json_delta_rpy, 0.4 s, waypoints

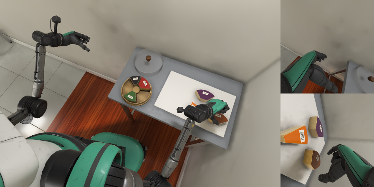R 360 -624 90, -21 -69 -69, 96 -29 1, 51, tips 15 1 124, 15 92 126, 6 43 74, -10 41 66, -22 39 59. L 600 110 183, 11 -73 -68, -85 -42 31, 96, tips 15 12 123, 21 -106 124, 4 -106 125, -13 -107 122, -28 -104 102. Base. Camera 117 -326 819, 36 13 -92, 20 -98 -6

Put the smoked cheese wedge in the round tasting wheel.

{"right": {"position": {"x": 1.2, "y": 0.1, "z": -25.3}, "rotation": {"roll": -0.1, "pitch": 0.2, "yaw": 0.0}, "grip": 0.50, "thumb": {"thumb_x": 0.2, "thumb_y": 3.3, "thumb_z": 0.0}, "index": {"index_x": -0.5, "index_y": -2.5, "index_z": 0.0}, "middle": {"middle_x": -1.0, "middle_y": 0.0, "middle_z": 0.0}, "ring": {"ring_x": 0.0, "ring_y": 0.1, "ring_z": -0.7}, "little": {"little_x": 0.5, "little_y": 0.0, "little_z": -0.7}}, "left": {"position": {"x": 0.1, "y": 0.2, "z": -0.1}}, "base": {"forward": 0.0, "left": -0.1, "turn_left": 0.0}}
